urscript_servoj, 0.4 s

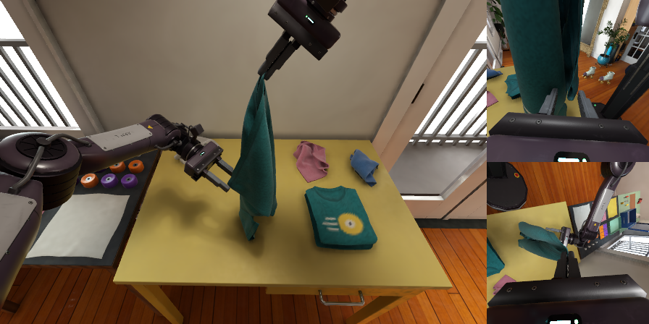R joints 138 26 -121 76 -49 62 -4, 563 -43 1345, 1 57 -82, 18 80 57, 2. L joints 85 17 -122 45 -23 89 39, 554 35 1036, -51 -79 -35, -84 55 0, 39. Torso joints 820. Base. Head 0 45. Camera 139 0 1533, 70 0 -71, 0 -100 0
servoj([2.4010, 0.4530, -2.1091, 1.3337, -0.8501, 1.0842, -0.0736]) # right
rq_move(251) # right
servoj([1.4893, 0.2976, -2.1284, 0.7812, -0.4012, 1.5482, 0.6847]) # left
rq_move(164) # left
set_torso([0.820])
set_base([0.000, 0.000, 0.0000])
set_head([-0.0004, 0.7863])

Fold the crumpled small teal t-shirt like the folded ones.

rq_move(250) # right
servoj([1.4876, 0.2994, -2.1283, 0.7852, -0.4013, 1.5452, 0.6832]) # left
rq_move(209) # left
